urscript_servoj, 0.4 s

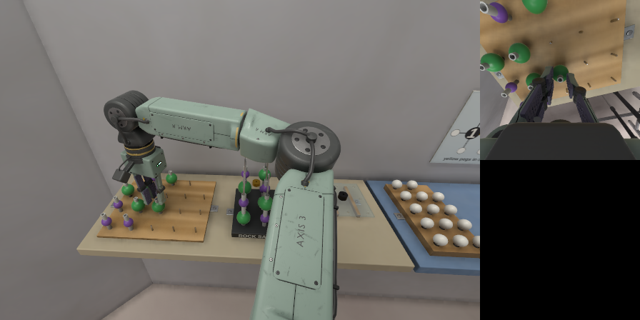R joints 18 108 -84 97 -72 93 -84, 653 277 73, 0 0 -100, -26 -97 0, 24. Torso joints 606. Camera 244 8 502, 81 8 -58, 9 -100 0
servoj([0.3124, 1.8784, -1.4686, 1.6981, -1.2532, 1.6302, -1.4664])
rq_move(205)
set_torso([0.606])

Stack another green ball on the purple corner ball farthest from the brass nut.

rq_move(237)
